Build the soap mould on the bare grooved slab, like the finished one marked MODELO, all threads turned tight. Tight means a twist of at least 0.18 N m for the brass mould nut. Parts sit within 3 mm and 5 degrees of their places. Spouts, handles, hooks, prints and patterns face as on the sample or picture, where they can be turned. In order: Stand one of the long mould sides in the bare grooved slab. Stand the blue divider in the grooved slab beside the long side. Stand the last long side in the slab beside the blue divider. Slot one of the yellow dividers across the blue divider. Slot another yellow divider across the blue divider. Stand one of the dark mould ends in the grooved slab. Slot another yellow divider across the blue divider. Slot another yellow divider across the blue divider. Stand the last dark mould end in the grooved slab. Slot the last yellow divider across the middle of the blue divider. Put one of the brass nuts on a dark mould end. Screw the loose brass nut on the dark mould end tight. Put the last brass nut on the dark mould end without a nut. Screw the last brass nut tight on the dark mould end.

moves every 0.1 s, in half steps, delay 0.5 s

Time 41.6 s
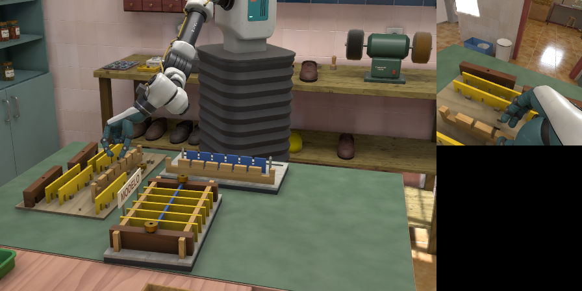C519 R430633612490590458403500524019t515530624i523564626m507564625r490540566l479539560e468591707

hold
R501494504
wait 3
R501508504
R501522504499500501500
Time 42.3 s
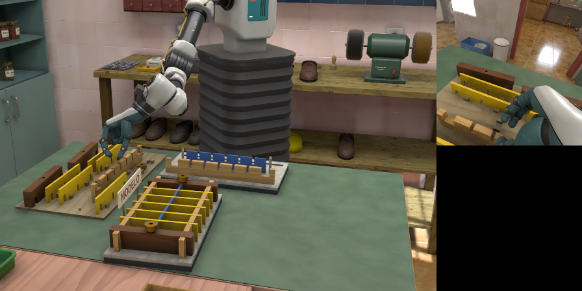C519 R429633612489590458403500526019t515530624i523564626m507564625r490540566l479539560e469591706

R501530504
R500526503
R500522503
R503520503
R503516503
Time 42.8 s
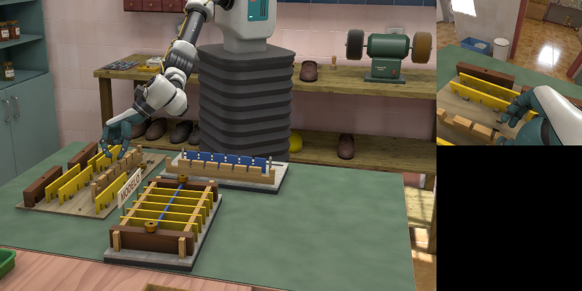C519 R429635612489590458403500526019t515530624i523564626m507564625r490540566l479539560e469591706

R501510504
R500504503
hold
hold
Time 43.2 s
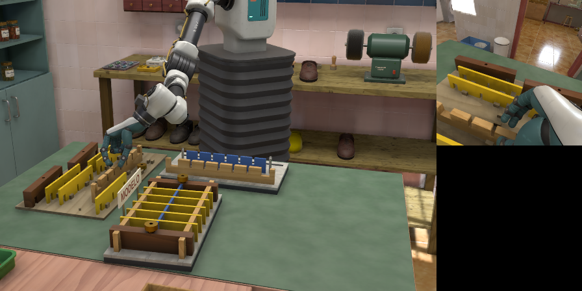C519 R429641612488590458403500526019t515530624i523564626m507564625r490540566l479539560e471592706

hold
Rt500506500i500495500m500496500
hold
Ri500494500m500495500
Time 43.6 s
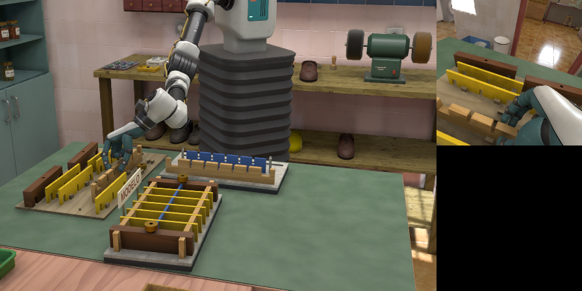C519 R429644612488590458403500526019t515530624i523564626m507564625r490540566l479539560e472592706

Rt500505500i500494500m500495500
Rt500500499i500499500
Rt500502499i500498499m499500500
R501496504t501511496i499494498m499497498r500501499l500500499
Rt502521493i498489496m499493496r500500497l500500497
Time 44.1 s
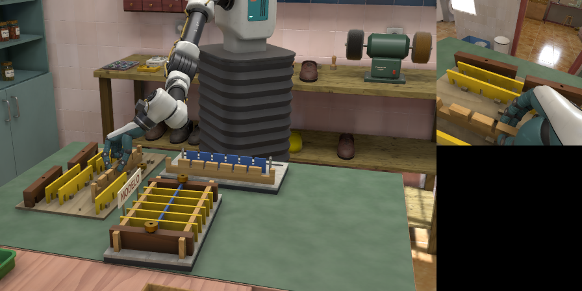C519 R429644612488590458403500526011t515534625i523560626m507561625r490540566l479539560e473592706

Rt503527489i498486495m499489494l501500497
Rr500500497
Rm500489495r500500497l501501497
Rm500489495
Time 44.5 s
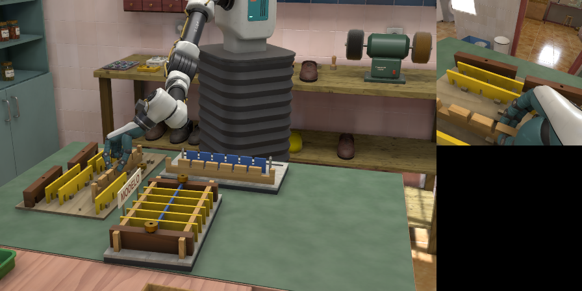C519 R429644612488590458403500526010t515534624i524558626m506559625r490540566l479539560e472592706

Ri496486494r500500497
Rt502524490r500500497l500500498
hold
Rr499501498l500500498
R500494503
